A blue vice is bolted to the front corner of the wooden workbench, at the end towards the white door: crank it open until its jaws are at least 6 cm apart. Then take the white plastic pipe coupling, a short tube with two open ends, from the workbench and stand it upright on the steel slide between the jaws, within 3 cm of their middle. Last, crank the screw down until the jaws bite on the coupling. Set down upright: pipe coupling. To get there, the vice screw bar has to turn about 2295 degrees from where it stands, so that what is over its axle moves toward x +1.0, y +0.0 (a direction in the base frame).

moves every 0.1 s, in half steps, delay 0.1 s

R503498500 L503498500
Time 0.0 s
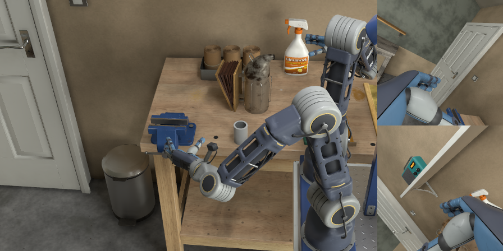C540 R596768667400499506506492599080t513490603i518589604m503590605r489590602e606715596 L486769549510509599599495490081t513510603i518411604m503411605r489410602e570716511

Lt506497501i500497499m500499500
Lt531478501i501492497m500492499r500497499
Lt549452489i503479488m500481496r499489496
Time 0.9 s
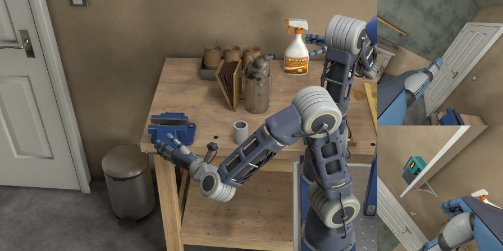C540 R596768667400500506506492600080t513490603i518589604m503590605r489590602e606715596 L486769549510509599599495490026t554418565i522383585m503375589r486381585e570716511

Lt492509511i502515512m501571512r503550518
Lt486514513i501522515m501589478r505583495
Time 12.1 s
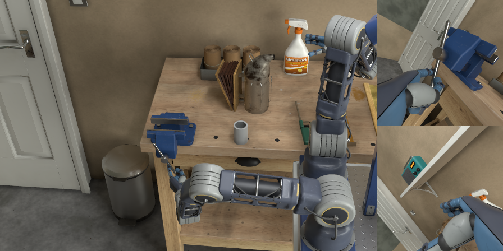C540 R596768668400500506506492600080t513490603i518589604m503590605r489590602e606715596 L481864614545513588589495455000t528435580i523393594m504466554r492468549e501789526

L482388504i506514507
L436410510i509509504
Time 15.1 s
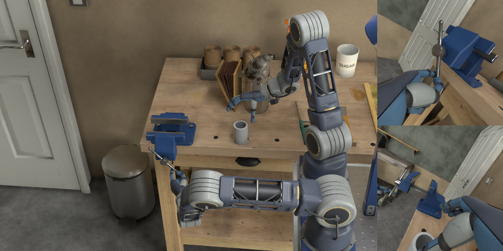C540 R534830651459588475413471540080t513490603i518589604m503590605r489590602e585724623 L480867612546513588589495455000t528435580i525403600m504466554r492468549e500793522

Li500503502
R503496500 L502500501i500503502
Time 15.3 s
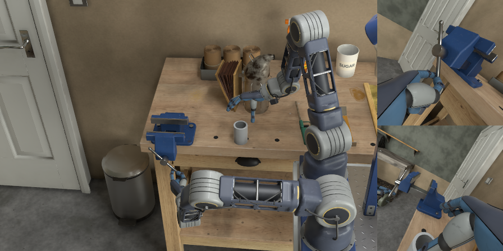C540 R534830651459587474413471540080t513490603i518589604m503590605r489590602e585724623 L480867612546513588589495455000t528435580i523406601m504466554r492468549e500793522

hold
Li501504501
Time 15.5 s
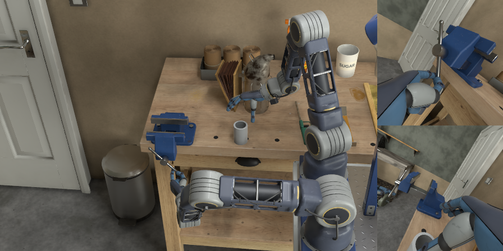C540 R534829651459587474413471540080t513490603i518589604m503590605r489590602e585724623 L480868612546513588589495455000t528435580i523406602m504466554r492468549e500793522

Li501503501
Li501503501
hold
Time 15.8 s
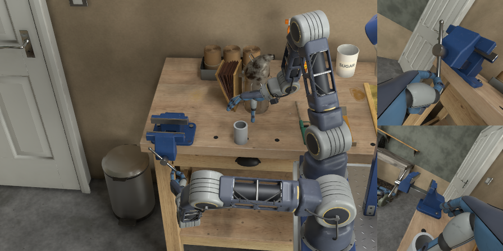C540 R534829651459587474413471540080t513490603i518589604m503590605r489590602e585724622 L480868612546513588589495455000t528435580i523408602m504466554r492468549e500793522

R503510500t500505501i500495501m500495500r500495500 Li501503501
R503530500
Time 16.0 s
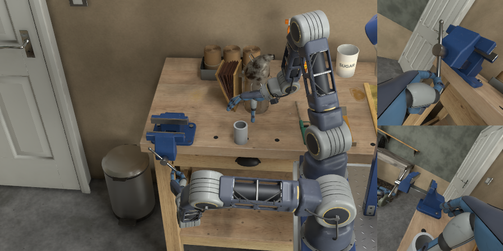C540 R534829651459587474413471540080t513490603i518589604m503590605r489590602e585724622 L480868612546513588589495455000t528435580i524408602m504466554r492468549e500793522

R502548497m500495500r500495500
R502556497t500506501i500498501m500499500r500498500
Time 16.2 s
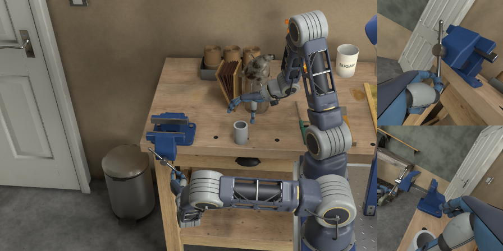C540 R534833651459587474413471540079t513493604i518585605m503586605r490586602e584726626 L480868612546513588589495454000t528435580i524408602m504466554r492468549e500793522

R501554498t500501500i500499500m500499500
R501544498 Li501502500
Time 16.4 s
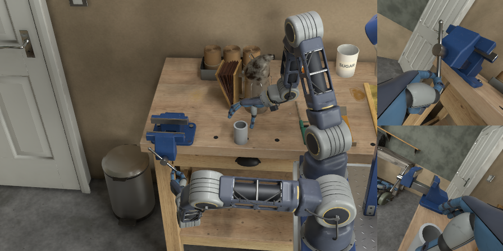C540 R534837651459587474413471540077t513495604i518584605m503584605r490584602e582730631 L480868612546513588589495455000t528435580i524408602m504466554r492468549e500793522

R502534497 Li501501500
R504528498i500501500
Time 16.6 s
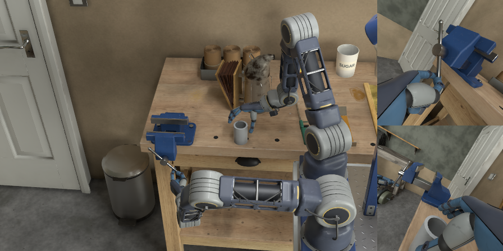C540 R534844651459587474413471540074t513496605i518583606m503584605r490584602e580734636 L480868612546513588589495455000t528435580i524409602m504466554r492468549e500793522

R503518500t500499500i500501500 Li500501501
hold
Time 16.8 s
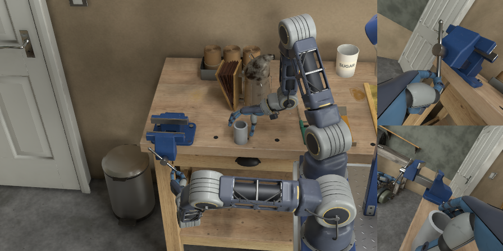C540 R534847651459587474413471540075t513496604i518583605m503584605r490584602e579736639 L480868612546513588589495454000t528435580i524409602m504466554r492468549e500793522

R501500498 Li500501501
hold
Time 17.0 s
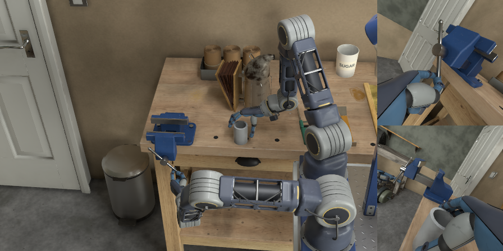C540 R534848651459587475413471540076t513495604i518584606m503584605r490584602e578737640 L480868612546513588589495455000t528435580i524408602m504466554r492468549e500793522

hold
Rt500512500i500489500m500488500r500488500 Li501501500
hold
Rt500511500i500490500m500488500r500489500
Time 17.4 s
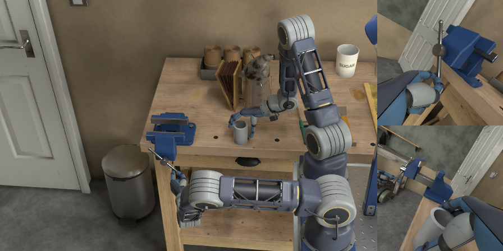C540 R534848651459587474413471540071t513497605i518581606m503582605r490581602e578737640 L480868612546513588589495455000t528435580i524408602m504466554r492468549e500793522

Rt500510500i500490500m500488500r500488500 Li500501500
Rt500512500i500489500m500488500r500488500
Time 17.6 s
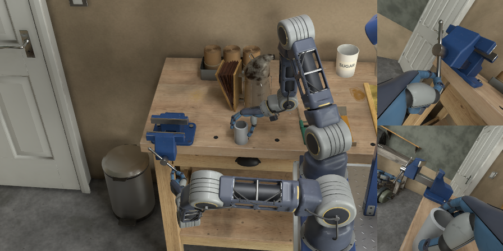C540 R534848651459587474413471540054t513506605i518573606m503573605r490573602e578737640 L480868612546513588589495454000t528435580i524408602m504466554r492468549e500793522

Rt499500500i500493500m500500499r500496500
Rt499506499i500502499m500500499
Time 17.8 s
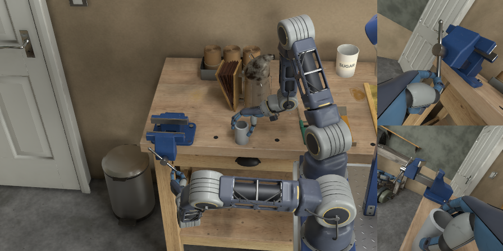C540 R534848651459587474413471540048t513508605i518568606m503569606r490565602e578737640 L480868612546513588589495454000t528435580i524408602m504466554r492468549e500793522

Rt500514499i500500499m500499499r500503500
Rt500519498i500497500m500496500r500500499
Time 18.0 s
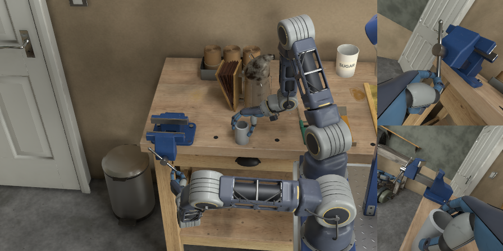C540 R534848651459587474413471540049t513507605i518568606m503569605r490565602e578737640 L480868612546513588589495454000t528435580i524408602m504466554r492468549e500793522

Rt501515498i500494500m500495499r500497499
Rt500515498i500491500m500491499
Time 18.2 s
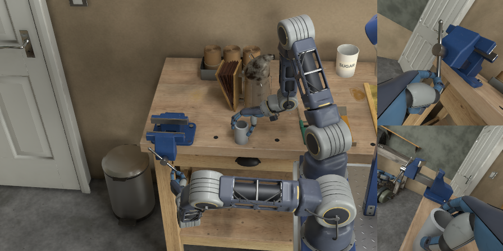C540 R534848651459587474413471540047t513510605i518570605m503571605r489567602e578737640 L480868612546513588589495454000t528435580i524408602m504466554r492468549e500793522

Rt500515498
hold
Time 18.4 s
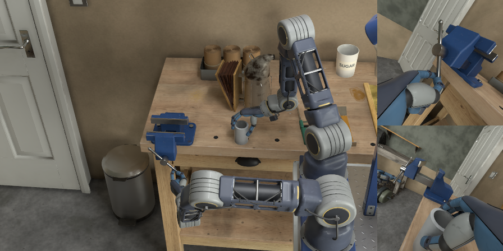C540 R534848651459587474413471540046t513511605i518569605m503570605r489566602e578737640 L480868612546513588589495454000t528435580i524408602m504466554r492468549e500793522

Rt500516498
hold
R500486500
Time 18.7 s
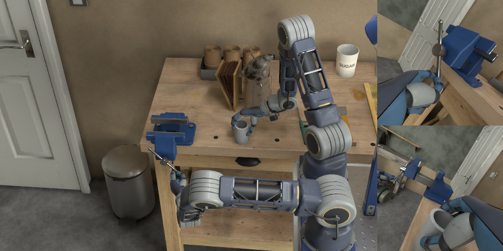C540 R534848651459587474413471540046t513510605i518568605m503569605r489565602e578737640 L480868612546513588589495454000t528435580i524408602m504466554r492468549e500793522

R497466500500498500500
R491444499500496500500
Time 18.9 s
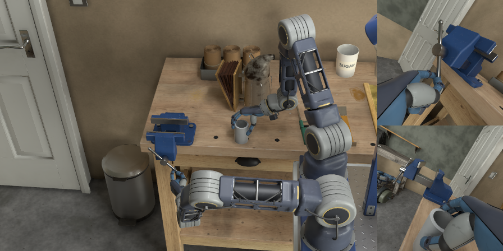C540 R534847651459587474413471540046t513510605i518568606m503569605r489565602e579736639 L480868612546513588589495454000t528435580i524408602m504466554r492468549e500793522

R487426498500494497500
R477416498500494497500
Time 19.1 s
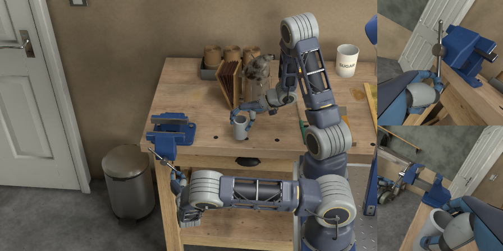C540 R532840651460588473412471539046t513510605i518568606m503569605r489565602e580732634 L480868612546513588589495454000t528435580i524408602m504466554r492468549e500793522

R461412499500494500500
R444418499500492500500
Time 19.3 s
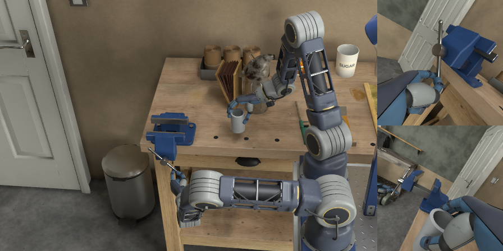C540 R530833651461588473411472537046t513510605i518568606m503569605r489565602e582726626 L480868612546513588589495454000t528435580i524408602m504466554r492468549e500793522

R428432500500492500500
R417446502500494500500t499517498
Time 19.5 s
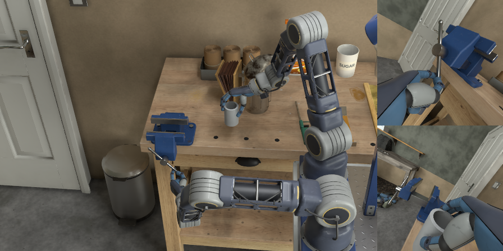C540 R522822651462588471410473534046t513510605i518568606m503569605r489565602e583723618 L480868612546513588589495454000t528435580i524408602m504466554r492468549e500793522

R409456503500494500500
R406464501500492500500
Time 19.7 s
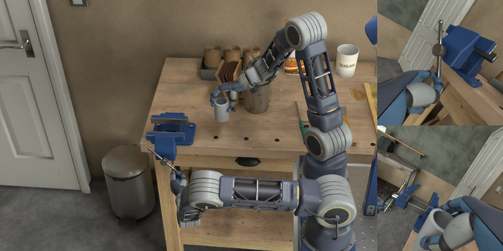C540 R513817651463588470409473532046t513510605i518568606m503569605r489565602e581722616 L480868612546513588589495454000t528435580i524408602m504466554r492468549e500793522

R405472498500492500500 Li501500501
R404478492500494500500
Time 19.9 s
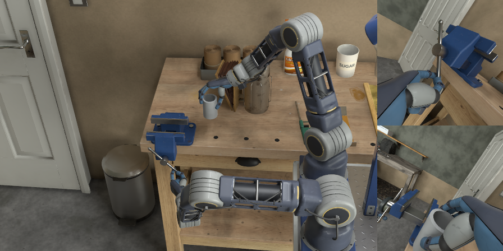C540 R502814651465588469408473529046t513509605i518567606m503569605r489565602e578723615 L480868612546513588589495454000t528435580i524408602m504466554r492468549e500793522

R403482487500494500500
R404490482500494500500
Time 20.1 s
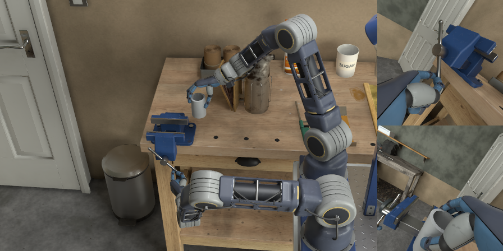C540 R492812650466588468407474527046t513509605i518567606m503569605r489565602e574724616 L480868612546513588589495455000t528435580i525406602m504466554r492468549e500793522

R408498477500494500500e455524517 Li500503501
R417502474500494500500e459524515
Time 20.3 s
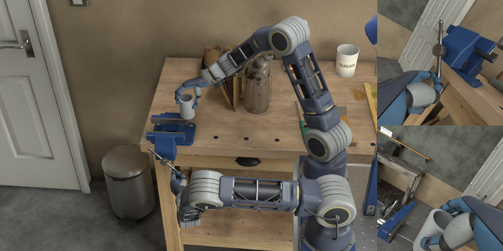C540 R481812648467588467407474524046t513509605i518567606m503569605r489565602e569726617 L480868612546513588589495455000t528435580i525406602m504466554r492468549e500793522

R433504476500496500500 Li500503501
R448504480500496500500
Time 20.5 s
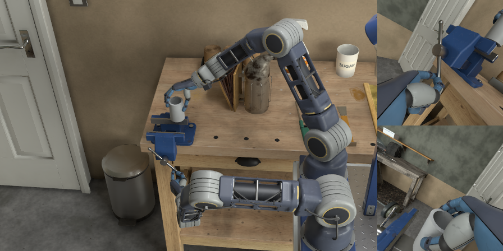C540 R472812646468588466406474522046t513509605i518567606m503569605r489565602e565729619 L480868612546513588589495455000t528435580i524408602m504466554r492468549e500793522

R460504483 Li500502500
R474502488
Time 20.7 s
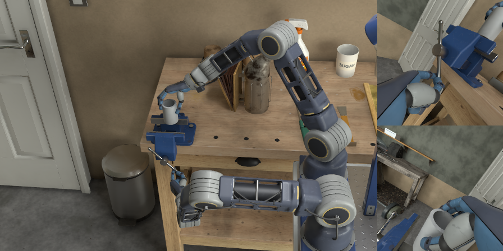C540 R467813644469589466406475521046t513509605i518567606m503569605r489565602e561731620 L480868612546513588589495455000t528435580i524408602m504466554r492468549e500793522

R489498495 Li500501500
Li501500500
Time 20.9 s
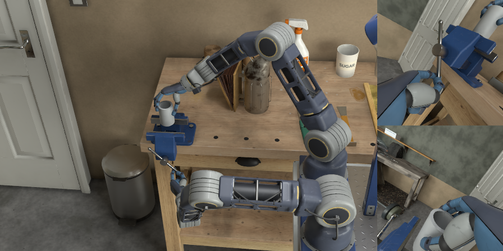C540 R464813643469588465406475521046t513509605i518567606m503569605r489565602e559732620 L480868612546513588589495454000t528435580i524409602m504466554r492468549e500793522

hold
hold
R502518497499498502500 L470508503
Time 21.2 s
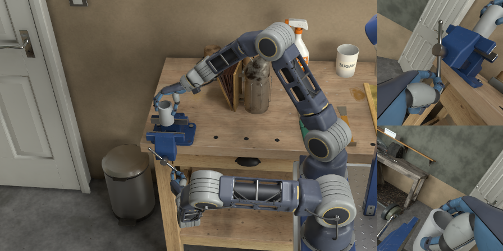C540 R464813643468588466406475521046t513509605i518567606m503569605r489565602e559732620 L480868612546513588589495454000t528435580i524408602m504466554r492468549e500793522

R501538496 L437514508
R501552496497498500500 L426502510499500502500i499500500
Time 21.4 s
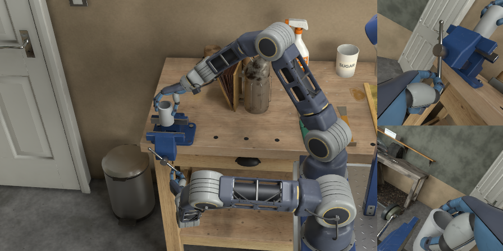C540 R464815642468588465406474521046t513509605i518567606m503569605r489565602e559733621 L478868612546513588589495454000t528435580i525408602m504466554r492468549e500794523

R502554497 L429478510
R501548498 L440456508
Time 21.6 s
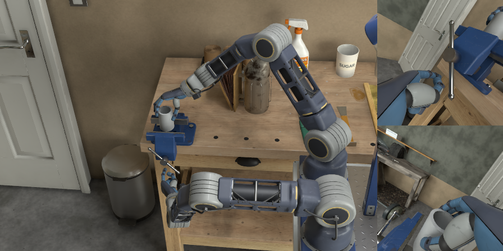C540 R464819642468588465406474520046t513509605i518567606m503569605r489565602e557736623 L471869613546513588589495454000t528435580i525408602m504466554r492468549e500798525

R501540498 L454440506
R503530500 L475428504
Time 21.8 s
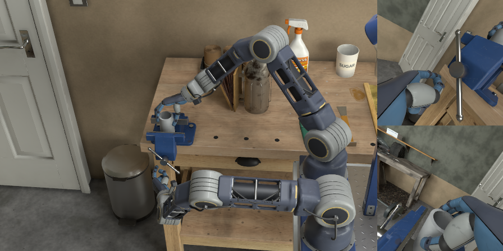C540 R464826642468588464405474520046t513509605i518567606m503569605r489565602e555738626 L462865614546514588589496454000t528435580i524408602m504466554r492468549e501797527

R503522500 L492426501
R501516498 L501452498
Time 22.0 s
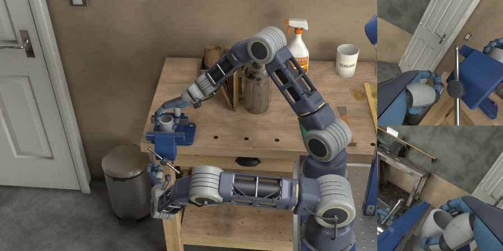C540 R464830642469588464405474520046t513509605i518567606m503569605r489565602e553740627 L459858615546514588589495454000t528434580i524408602m504466554r492468549e501792527

R501512498 L503482500
R501506498
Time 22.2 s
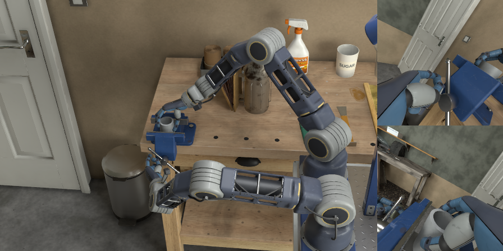C540 R464832642468588464405474520046t513509605i518567606m503569605r489565602e553741628 L459852615546514588589496454000t528434580i524408602m504466554r492468549e502787526

hold
hold
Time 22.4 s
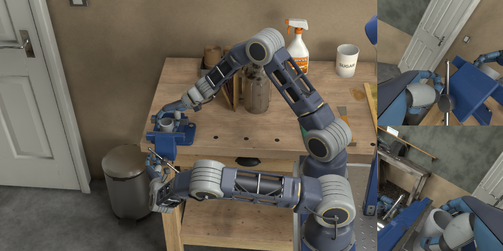C540 R464833642468588464406474520046t513509605i518567606m503569605r489565602e552742628 L459851615546514588589496454000t528434580i524408602m504466554r492468549e502787526

Rt500509499i499497499m500497499r500499500 L507488498
Rt500499500i500499500m500499500r500499500 L516474495
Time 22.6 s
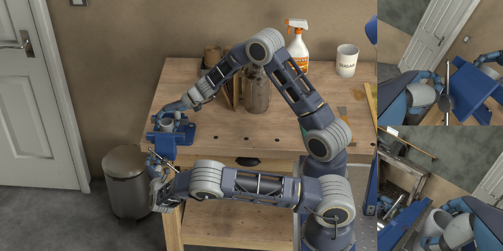C540 R464833642468588464406474520046t513509605i518567606m503569605r489565602e552742628 L459851615546514588589495454000t528434580i524408602m504466554r492468549e502787526

Rt500498500i500502500m500502500r500502500 L546456491e512446487
Rt500496500i500504500m500504500r500505500 L578448488503502500500e519428481
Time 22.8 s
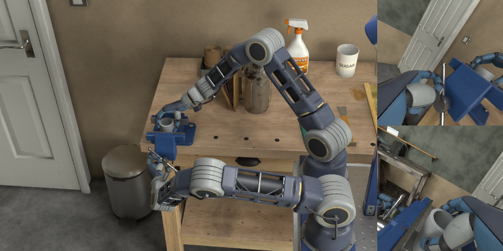C540 R464833642468588464405474520048t513508605i518568605m503569605r489565602e552742628 L461848615546514588589495455000t528434580i524408602m504466554r492468549e502784525

Rt500491500i500512500m500511500r500512501 L601474487
R503494500t500481498i500520499m500519500r500521500 L610510488502502501500i504506503
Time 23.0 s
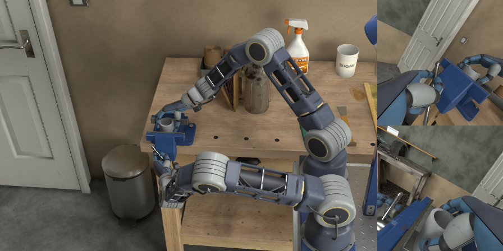C540 R464833642469588464405474520052t513506605i518570605m503572605r489568602e552742628 L470843613546513588589495454000t528434580i521397597m504466554r492468549e504776523

R504482501t500484498 L591560490i502509505
R502464504t500491498 L561594495i498511506
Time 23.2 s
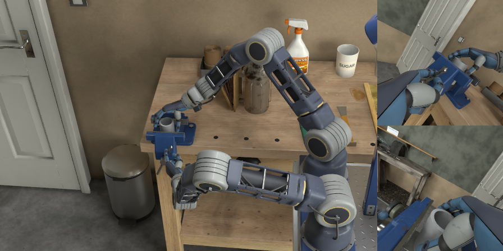C540 R464833642469588464405474520078t513494604i518585605m503584606r489582603e552741628 L480846612546513588589496454000t528434580i528397596m504466554r492468549e505773521

R504448505r500505500 L513610502i496512506
R510438507 L469608509i491511506
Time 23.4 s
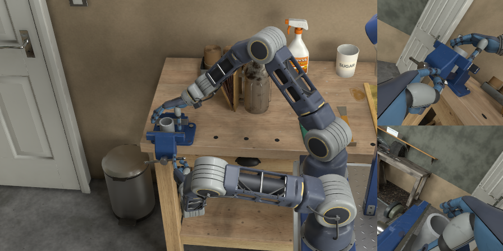C540 R464828643468588464405474520080t513490603i518589604m503589605r489587602e553740627 L485856611546512588589497454000t528434580i534401598m504466554r492468549e503779521

R526428509 L431578514i489509504
R543424512 L405540518i488506503
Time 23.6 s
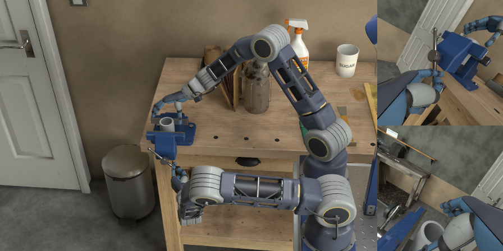C540 R465821643468588464405474520080t513489603i518589604m503590605r489590602e556737625 L480866612546512588589497454000t528434580i531413603m504466554r492468549e501790523

R563428512 L401486517i492501501
R572436510 L412442515i495497499
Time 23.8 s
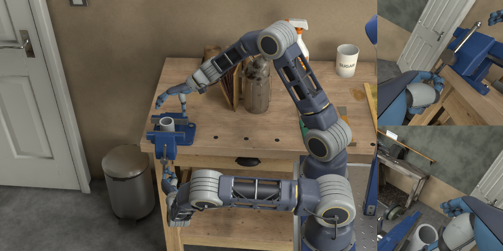C540 R471813645468588464406474520080t513489603i518589604m503590605r489590602e561732622 L469868614547512588588496454000t528434580i524421606m504466554r492468549e500797526

R571444507 L449406510i497493498
R564452507 L486388505i499490497
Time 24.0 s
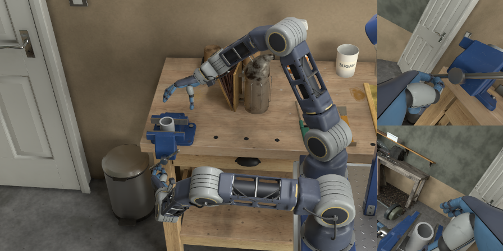C540 R478807646468588464406474520080t513489603i518589604m503590605r489590602e567727618 L461862616547513588588495454000t528434580i518424606m504466554r492468549e501796528

R552462506 L534394498i504489497
R539470504 L573416491i507492498
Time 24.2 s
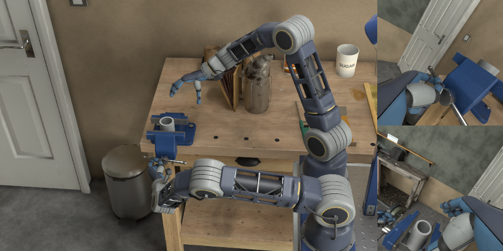C540 R485802647468588464406474520080t513489603i518589604m503590605r489590602e572724615 L462851616546513588589494454000t528434580i513414603m504466554r492468549e502787528

R523482502 L600462489i510497500
L607508486i510501501e509472487
